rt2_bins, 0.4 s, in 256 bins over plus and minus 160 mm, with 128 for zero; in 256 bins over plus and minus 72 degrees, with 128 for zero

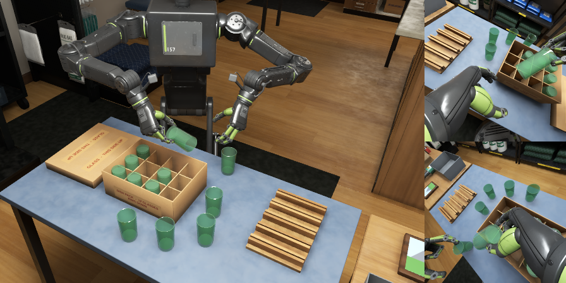R 564 -23 239, -25 71 -66, 91 -7 -41, 28, tips 14 17 124, 15 75 125, 7 45 63, -10 42 56, -22 42 51. L 474 135 194, -16 -69 -70, -92 -16 36, 76, tips 15 -1 124, 23 -92 126, 6 -93 125, -10 -41 66, -22 -39 59. Base. Camera 1606 72 981, -80 3 -60, 2 100 3

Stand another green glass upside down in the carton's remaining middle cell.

0 170 146 122 85 107 159 220 128 128 128 128 128 128 128 128 128 128 128 128 128 128 128 131 159 101 171 116 109 53 128 128 128 128 128 128 128 128 128 128 128 128 128 128 128 128 128 128
